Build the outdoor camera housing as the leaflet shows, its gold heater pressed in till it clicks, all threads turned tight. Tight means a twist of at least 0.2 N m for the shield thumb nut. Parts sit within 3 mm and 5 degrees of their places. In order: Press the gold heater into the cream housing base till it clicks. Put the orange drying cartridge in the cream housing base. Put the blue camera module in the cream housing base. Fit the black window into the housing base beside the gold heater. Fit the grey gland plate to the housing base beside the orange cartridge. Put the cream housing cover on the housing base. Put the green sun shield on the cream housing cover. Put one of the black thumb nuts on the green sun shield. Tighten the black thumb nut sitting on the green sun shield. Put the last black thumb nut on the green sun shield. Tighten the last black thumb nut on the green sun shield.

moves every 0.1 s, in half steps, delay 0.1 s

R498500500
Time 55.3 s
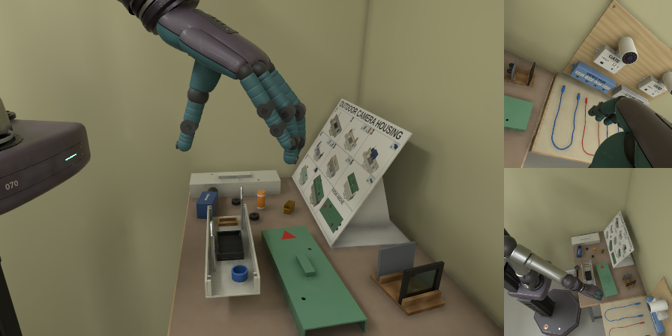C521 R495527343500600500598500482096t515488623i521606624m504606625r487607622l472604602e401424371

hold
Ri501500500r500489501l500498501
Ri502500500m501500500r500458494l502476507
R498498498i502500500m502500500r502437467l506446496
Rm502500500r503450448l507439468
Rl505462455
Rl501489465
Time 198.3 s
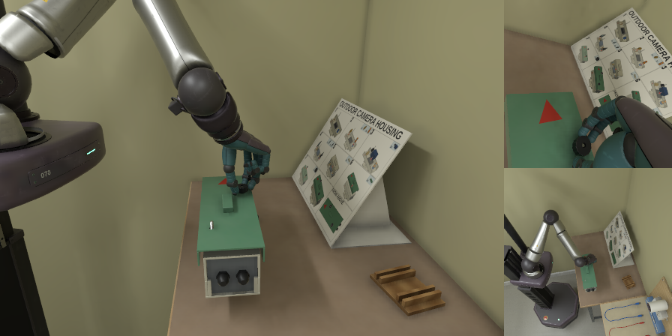C521 R493573421500600500562500578023t515525624i524563626m506563625r490540566l479539559e438465450

Rt500499500i499498499m500499499
Rt501510498i499493498m500495498r500500499l500500499
Rt501518495i498488497m499491496r500500497l501500497
R496498498500514500500t501517495i498490497
R496498498500540500500t501518494i498489496m499491495r500500497l501501497
R496498498500562500500m500491496r500500497l501500498e451486526
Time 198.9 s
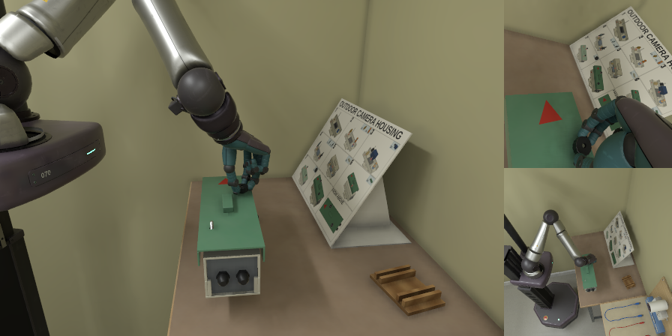C521 R493573421500600500565500576017t515529624i524561626m506561625r490540563l479539557e438465450

R496498498500576500500t503519494i498489496r500500497l500500498
R496498496500580500500r500500497l500500498
R496498496500582500500t504520494i497488496m500491496r500500497l500500498e427486531
R496498498498582500500t504523492i497487495m500489495l500501498
R496498498498582500500t505524491i497486495r500501498l500501498
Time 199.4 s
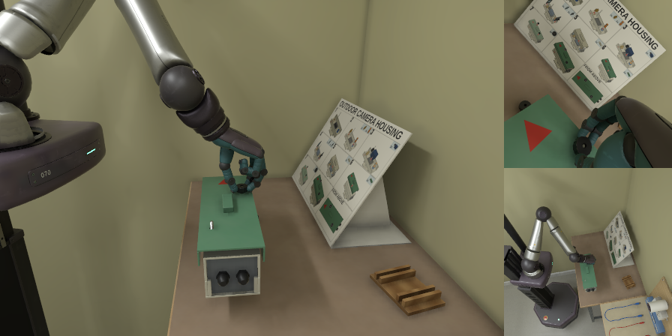C521 R493574421500600501595500532016t514529624i524561625m506560625r491540559l479540553e427461455

R496498498498582500500t505525491m499488495
R496498498500582500500l500501499
R496498498500582500500r499501499
R496498498500582500500t504521493i498487496m500490496l500501499
R498498498498582500500t505522492i497486495m500490495r499501499
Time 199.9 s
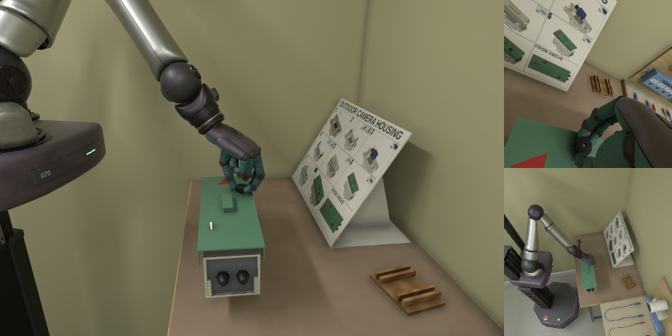C521 R493574421500600501597501474016t514530624i524561625m506560625r490541557l478541551e416455454

R498498498498582500500t505524492m500489495r500502499
R498498498498582500500t506522492i497488495m500490495
R496498498500582500500
R496498498500582500500t508526491i497486495m499488495
R496498500500582502500e536514498
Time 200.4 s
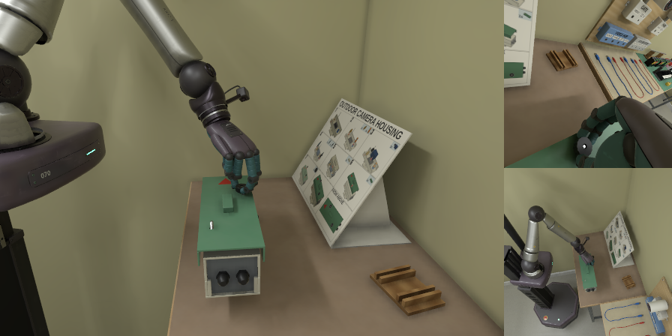C521 R493574421501600500566500425016t512529624i524560625m506560625r490543556l478542551e420450445

R496498500500582502500
R496498498500582502500
R496498498500582502500t511525491m500487494
R494498498500582500500
R496498500500582500500
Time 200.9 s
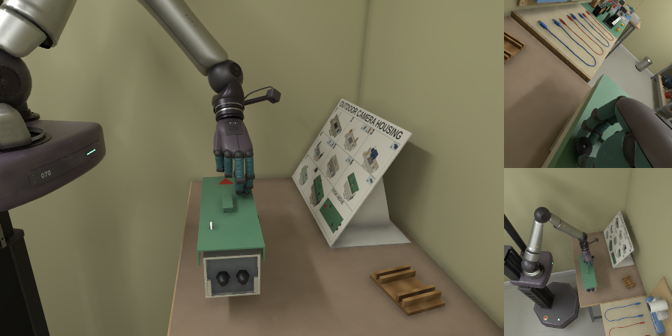C521 R492574421500600500513500401014t509530623i524560625m506560625r490543556l478542551e428454446

R498498500500582500500t514525491i497485494
R500498502502582500500
R502498500502582500500
R502496500502568500500t516524491i496484493m500491495
R502496498500544500500
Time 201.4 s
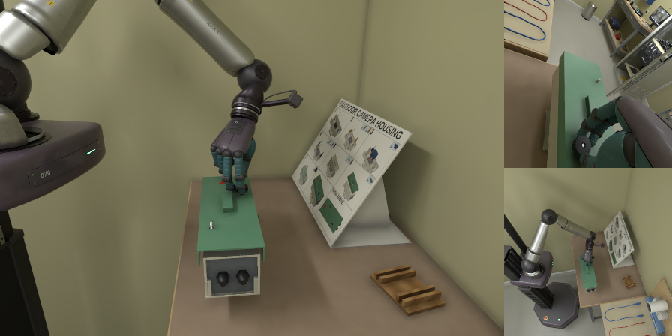C521 R492574422500600500457500410012t508532623i525561626m506558624r490543556l478542551e436461447

R502496498t518523491i496483493
hold
R502496498t520523491
hold
Rt516517494i496487495m500492496
R500498498t506506499i498495499m500497499
R498498498t500499500i500501500m500501500
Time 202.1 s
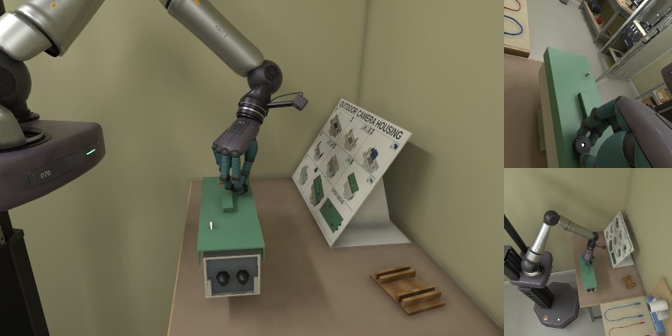C521 R492574422499600499445499416012t508533623i526561625m506558624r490543556l478542551e440463447

Rt500497500i500503500m500503500
R498494498t501495500i500505500m500505500
R498468498502494500500t505482501i500516499m500519500r500498504l500498504
R498442500500486500500t506484501i498516499m500519500r500499504l500499503
R498432506500464500500t505490501i498510499m500512500r500498507l501498506
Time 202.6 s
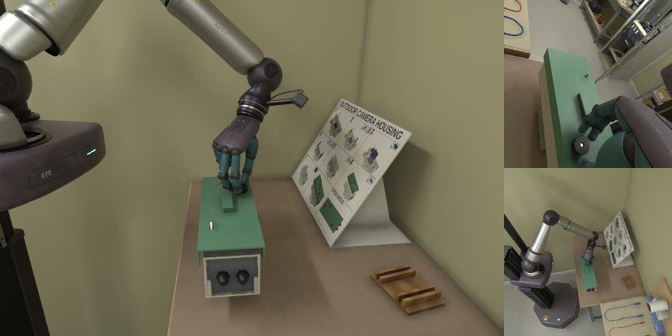C521 R492571422499600500446500416036t510521623i526573625m506572625r490542558l478540553e439462446

R499444512500444498500t503498500i498501500m500502500
R501464516500428500500t502501501r500499505l500500503
R501480518500422500500r500500502l500500502
R501492518500420500500r500500502l500500502
R501498518500422500500
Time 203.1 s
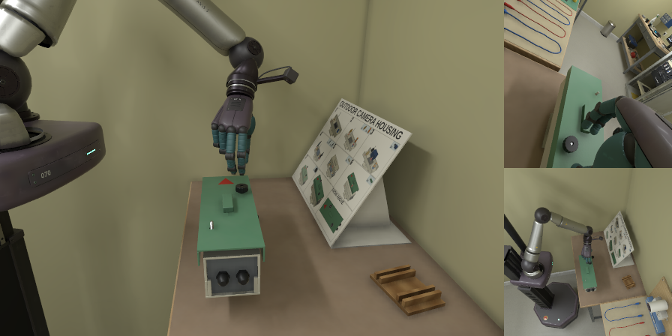C521 R493562425499600500486500401047t514516625i523578625m506578625r490540565l478539558e429453444

R501500518500422498500e463470484
R501500520500422498500
R501502520500420500500
R501502520500420500500
R501502518500420500500
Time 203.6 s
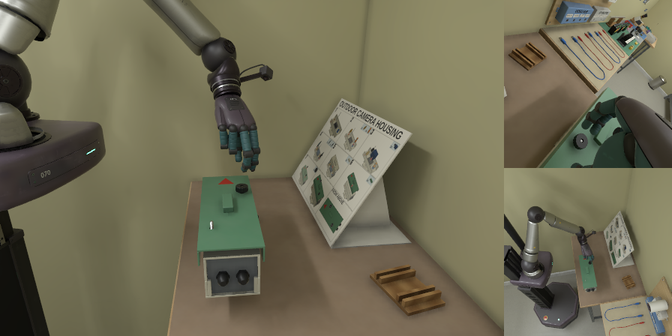C521 R493563429499600500541500409046t515516625i523578625m506578625r490540566l478539559e421447441

R501502518500422498500
R501502518500422498500
R501502518500422500500
R499502520500420500500
R501502518500420500500
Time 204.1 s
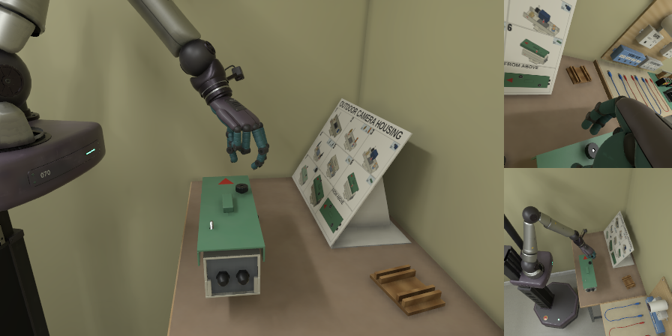C521 R494563433500600499584500446046t515516625i523578625m506578625r490540566l478539559e416443437

R501502518502420500500
R501502518502422500500
R499502518502422500500
R499502518502422500500e496522540
R499502518500422500500e508524536
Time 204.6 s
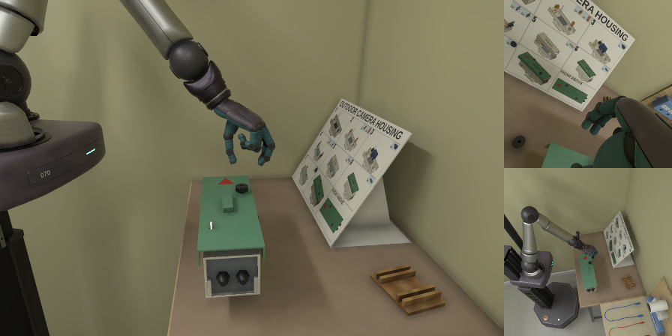C521 R495564437500600499600500500046t515516625i523578625m506578625r490540566l478539559e414442437

R501500518500422500500e523520523
R503500518502420498500e536516508
R503500518502420500500e546516498
R503502518502420500500e550518494
R501502518502422500500e554518494
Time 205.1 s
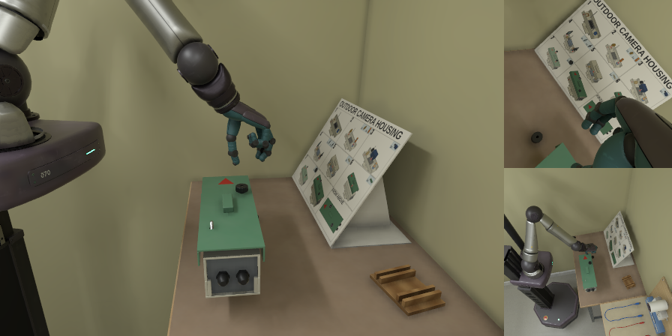C521 R496565441500600499584500554046t515516625i523578625m506578625r490540566l478539559e418446442

R501502518502422500500e554522494
R501502518502422500500e554524496
R501502516500420500500
R501502516500420500500
R501502518502422500500
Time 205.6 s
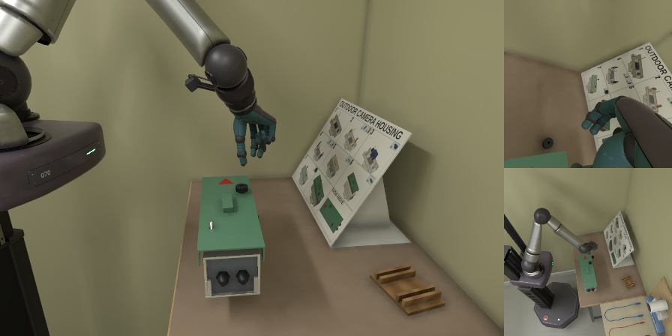C521 R497565446500600499542500591046t515516625i523578625m506578625r490540566l478539559e429451441

R501502518502422500500
R501502518502422502500
R501502516500420500500
R501502518500422500500
R501506518500422500500
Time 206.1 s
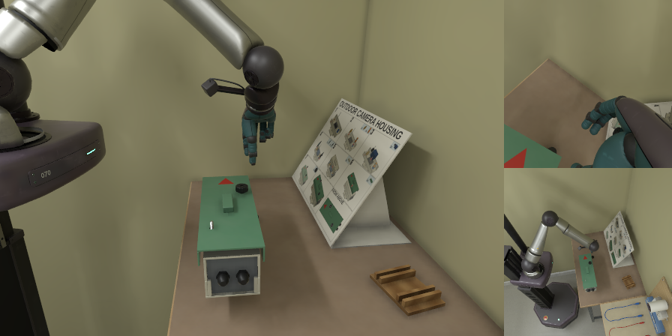C521 R497566450500600500486500599046t515516625i523578625m506578625r490540566l478539559e439457440

R501514518500422502500
R501528518500422502500
R501558516500424500500
R501592516500432500500e549590530
R500626510500452500500e551604530
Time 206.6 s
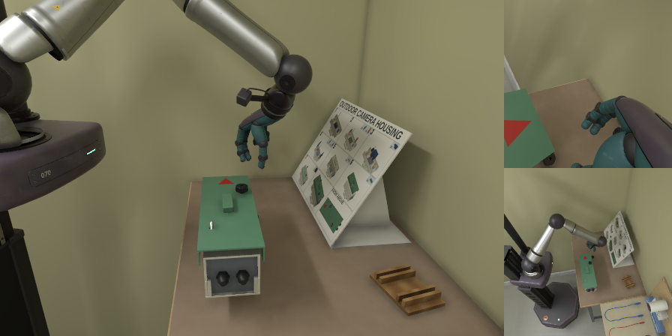C521 R498572454500600500435500576046t515516625i523578625m506578625r490540566l478539559e448467443

R500646506500474500500
R498640500
R496618498
R496576498
hold
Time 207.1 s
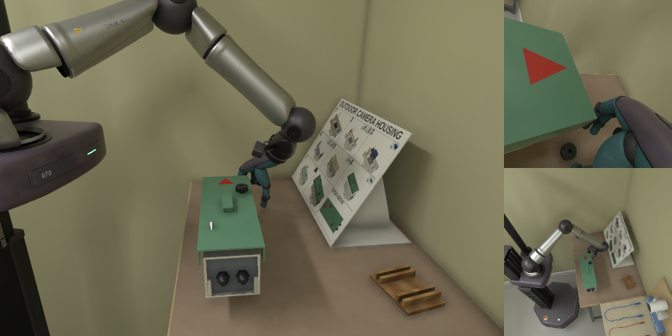C521 R499600455500600500424500565046t515516625i523578625m506578625r490540566l478539559e457487447

hold
hold
hold
R500510498502498500500t500505499i500496500m500496500
R502522500
R502534500t500505500i500496500m500496500
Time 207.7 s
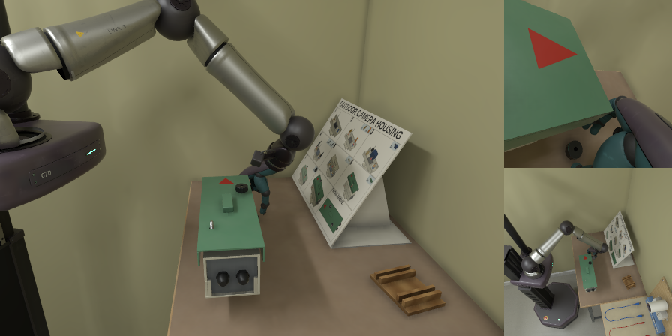C521 R498603455500600500424500565044t515517625i523577625m506577625r490540566l478539559e459491447

R500534500t500503500i500496500m500496500
R498526500t500503500i500496500m500496500
R498516500t500504500i500496500m500496500
Ri500496500m500496500
R498504498t500503500i500496500m500496500
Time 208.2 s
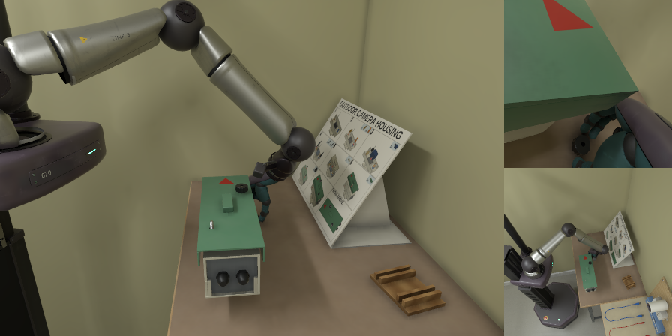C521 R499609455500600500423500564031t515524624i523570625m506570625r490540566l478539559e461496447

Rt500504500i500496500m500496500
Ri500496500m500496500
Rt500504500i500496500m500496500
Rt500499500i500501500m500496500
Ri500501500m500496500
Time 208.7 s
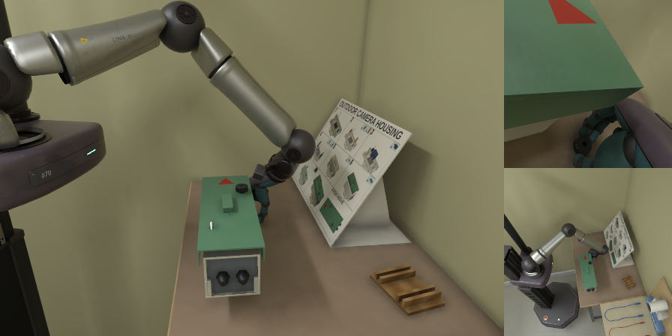C521 R499610455500600501423499564021t515528624i524565625m506564625r490540566l478539559e461496447

Rt500501500i500499500m500501500
R498480498t501507499i500496500m500500499r500500499
R498450498500496500500t501509498i500496499m500499499r500500497l501500497
R498410500500490500500t500506499
R496378500500486500500i499496499m500497500r500500497
